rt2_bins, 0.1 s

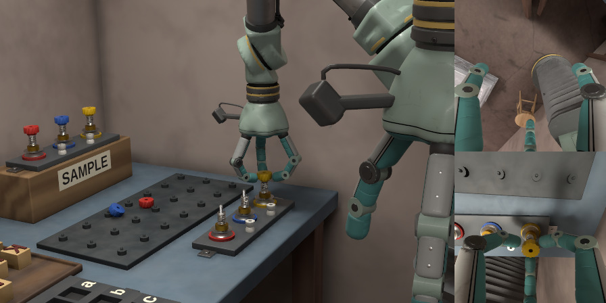R 64 -592 61, 0 1 -100, -100 4 0, 33, tips 0 -25 132, 21 12 133, -21 12 132. L 444 86 258, 0 0 -100, 0 -100 0, 142, tips 0 82 147, 71 -41 147, -71 -41 147. Base. Camera 826 362 468, -56 -78 -28, -81 59 -2

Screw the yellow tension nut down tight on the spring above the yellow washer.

0 127 128 128 128 128 125 207 128 132 128 125 126 128 130 127 128 128 128 128 128 128 128 0 128 128 128 128 128 128 128 128 128 128 128 128
